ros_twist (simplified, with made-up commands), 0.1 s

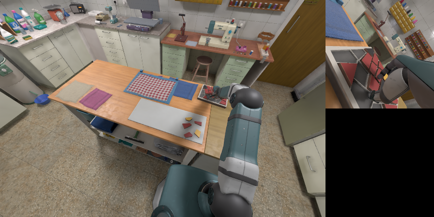R 807 8 44, 24 -15 -96, 96 20 21, 23, tips 15 20 125, 15 72 126, 7 43 70. Base. Head 19 53. Camera 10 198 772, 57 20 -80, 33 -94 0

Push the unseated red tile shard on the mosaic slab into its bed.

twist: {linear: {x: 0.000, y: 0.000, z: 0.000}, angular: {x: 0.00, y: 0.00, z: 0.00}}
gripper: {position: 0.025}
thumb: {thumb_x: 0.000, thumb_y: 0.000, thumb_z: 0.000}
index: {index_x: 0.000, index_y: 0.000, index_z: 0.000}
middle: {middle_x: 0.000, middle_y: 0.000, middle_z: 0.014}
cmd_vel: {linear: {x: 0.000, y: 0.000}, angular: {z: 0.00}}
head: {pan: 0.00, tilt: 0.00}
